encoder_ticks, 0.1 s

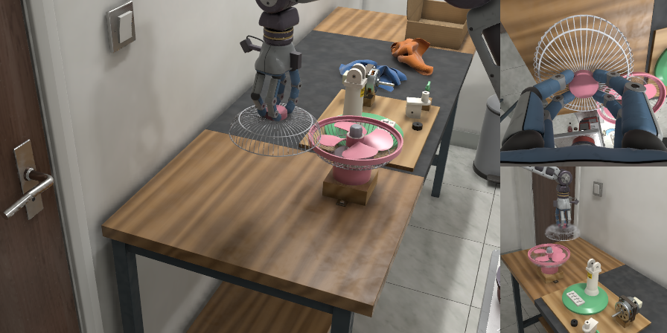R joints 13 27 84 0 69 88, 883 -136 233, 0 0 -100, -20 -98 0, 27, tips 19 -21 145, 18 22 145, -18 22 146, -18 -22 146. Torso joints 345. Camera 444 1005 830, 34 -78 -52, -91 -40 1
2198,2360,3002,2049,2832,3054,27,19,-21,145,18,22,145,-18,22,146,-18,-22,146,345

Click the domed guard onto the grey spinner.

2257,2296,3072,2046,2828,2996,13,18,-2,138,18,-7,132,-18,-7,133,-18,7,133,345
